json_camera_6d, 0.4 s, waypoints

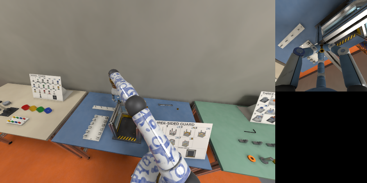R -164 76 793, 0 77 64, 25 62 -75, 8, tips 0 -10 146, 12 7 146, -11 6 146. Base. Camera 853, 0 -74 -67
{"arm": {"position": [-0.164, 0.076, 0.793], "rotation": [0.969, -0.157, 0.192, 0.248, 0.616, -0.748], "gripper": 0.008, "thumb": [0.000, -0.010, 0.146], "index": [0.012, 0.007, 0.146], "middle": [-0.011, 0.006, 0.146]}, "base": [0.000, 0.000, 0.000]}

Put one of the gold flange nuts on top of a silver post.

{"arm": {"position": [-0.164, 0.079, 0.795], "rotation": [0.967, -0.174, 0.188, 0.255, 0.604, -0.755], "gripper": 0.000, "thumb": [0.000, 0.000, 0.140], "index": [-0.004, -0.003, 0.135], "middle": [0.004, -0.002, 0.136]}, "base": [0.000, 0.000, 0.000]}
